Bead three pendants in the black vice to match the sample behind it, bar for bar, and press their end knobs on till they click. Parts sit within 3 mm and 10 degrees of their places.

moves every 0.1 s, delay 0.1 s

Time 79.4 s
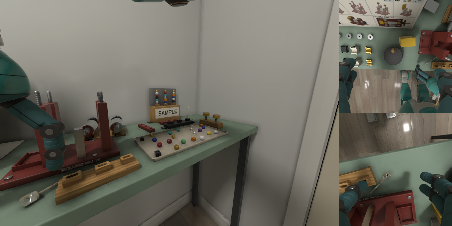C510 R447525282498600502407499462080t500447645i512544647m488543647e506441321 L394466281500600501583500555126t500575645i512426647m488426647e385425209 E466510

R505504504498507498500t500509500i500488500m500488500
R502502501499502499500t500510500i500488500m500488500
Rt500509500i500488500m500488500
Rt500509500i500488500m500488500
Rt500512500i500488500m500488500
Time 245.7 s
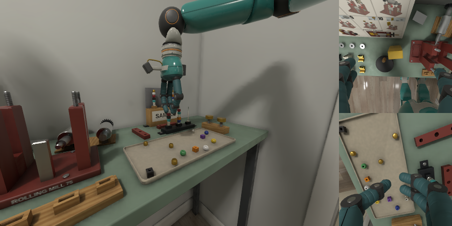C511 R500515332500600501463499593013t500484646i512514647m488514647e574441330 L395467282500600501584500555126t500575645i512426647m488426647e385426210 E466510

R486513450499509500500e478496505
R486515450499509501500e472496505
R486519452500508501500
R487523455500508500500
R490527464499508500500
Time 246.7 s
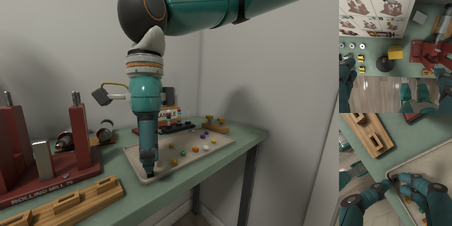C511 R491532298500600500484500599013t500484646i512514647m488514647e549443335 L395467282500600501584500555126t500575645i512426647m488426647e385426210 E466510

R502501501
R503504501
R502506501
R500507500
R500506500
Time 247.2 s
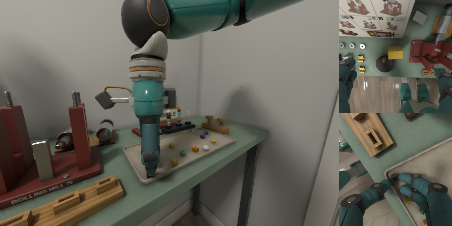C511 R491535299500600500483500599013t500484646i512514647m488514647e549445335 L395467282500600501583500555126t500575645i512426647m488426647e385426210 E466510

R500504501
R499502503
R498500504
R499500505
R499500505
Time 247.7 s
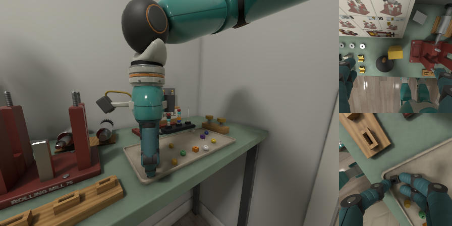C511 R491536300500600500483500599013t500484646i512514647m488514647e549446336 L394467282500600501583500555126t500575645i512426647m488426647e385426210 E466510

R498500505
R498500505
R498500505
R499500505
R500499502
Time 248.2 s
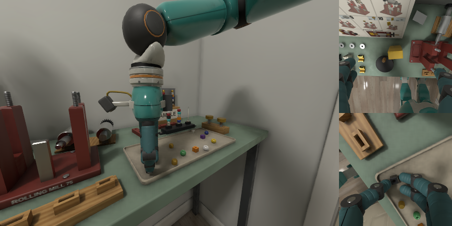C511 R490536303500600500483500599013t500484646i512514647m488514647e550446336 L395467282500600501583500555126t500575645i512426647m488426647e385426210 E466510

R500497500
R500495499
R500493500500501501500
R499491500500506501500e502492497
R499491499500512500500
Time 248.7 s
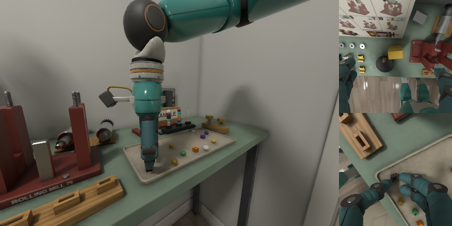C511 R490532303499600500490500599013t500484646i512514647m488514647e551444335 L395467282500600501583500555126t500575645i512426647m488426647e385426210 E466510

R499496498499513499500
R499501499499511500500
R500502499500506500500
R500501500
hold
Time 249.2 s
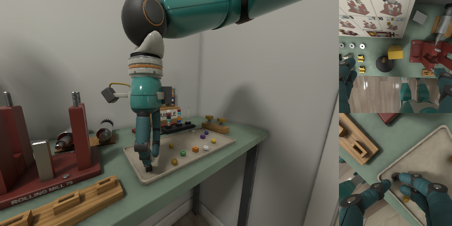C511 R490532302500600500503500600013t500484646i512514647m488514647e551443335 L395467282500600501584500555126t500575645i512426647m488426647e385426210 E466510

hold
R501505499500496500500
R501510498500493500500
R501512499500495500500
R501511500500498500500
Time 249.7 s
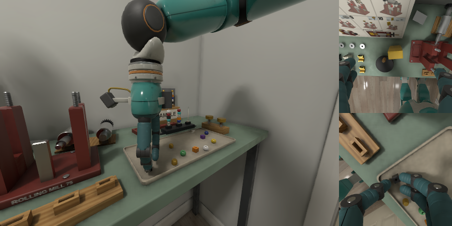C511 R490536302500600500496500600013t500484646i512514647m488514647e550445336 L395467282500600501583500555126t500575645i512426647m488426647e385426210 E466510

R500508500
R500505500
R500503500
hold
Ri500501500
hold
Rt500505500i500496500m500496500
Ri500495500m500495500
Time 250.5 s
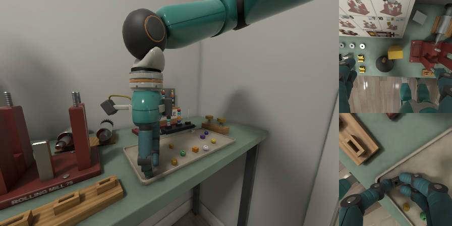C511 R490538302500600500496500600013t500484646i512514647m488514647e549447336 L395467282500600501583500555126t500575645i512426647m488426647e385427210 E466510

Rt500505500
Ri500499500m500495500
Rt500501500m500495500
Rm500495500
Rt500504499i500497499m500499499
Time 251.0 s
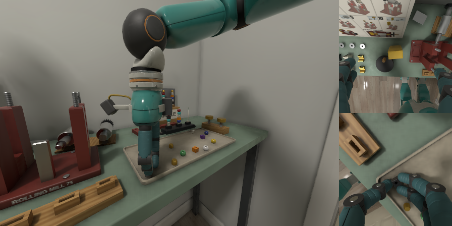C511 R490537302500600500496500600006t500487646i512512647m488507647e549447336 L395467282500600501583500555126t500575645i512426647m488426647e385427210 E466510

Rt500507497i500495498m500498498
Ri500494498
hold
hold
R500500501
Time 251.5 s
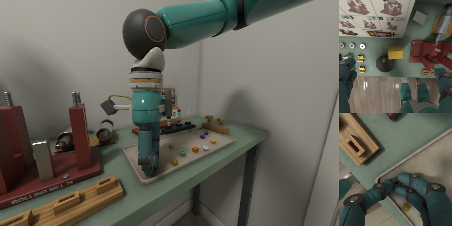C511 R490538302499600500496500600003t500488645i512511647m488505645e549447336 L395467282500600501583500555126t500575645i512426647m488426647e385426210 E466510

R501496502
R503485506
R505475512500499500500
R510470523500498500500e530484492
R514470533500498500500e537488491
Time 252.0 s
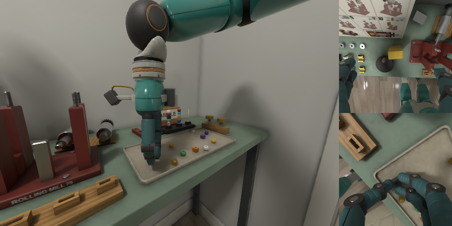C511 R492530306500600500495500600003t500488645i512512647m488505645e558442334 L395467282500600501584500555126t500575645i512426647m488426647e385426210 E466510

R517474540500498500500
R518479542500498499500
R518483543500498499500
R518485544501498500500
R520488546501498500500
